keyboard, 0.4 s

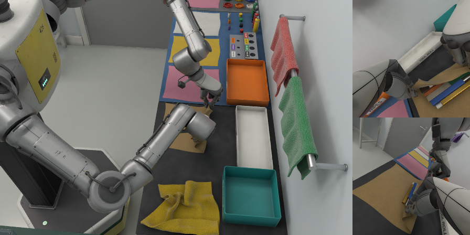R 71 999 739, 0 100 2, 12 -2 99, 0, tips 17 43 136, 18 57 136, 7 48 68, -11 46 60. L 135 986 890, 2 100 -1, -98 2 22, 0, tips 16 -39 136, 18 -53 135, 7 -49 68, -12 -47 60. Base. Camera 1036, 0 77 64, 100 0 0

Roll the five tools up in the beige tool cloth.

R> d6 r10 s1 L> a3 r2
